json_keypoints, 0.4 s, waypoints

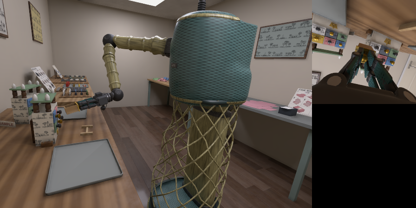R 679 -241 118, 96 16 -22, -17 98 -2, 14. Base. Camera 719 800 394, -45 -86 -25, -89 45 6
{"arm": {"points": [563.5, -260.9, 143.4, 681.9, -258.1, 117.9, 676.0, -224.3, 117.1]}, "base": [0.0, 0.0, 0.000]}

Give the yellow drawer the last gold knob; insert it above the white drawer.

{"arm": {"points": [556.5, -178.6, 129.7, 676.4, -188.7, 125.0, 676.4, -168.7, 125.0]}}
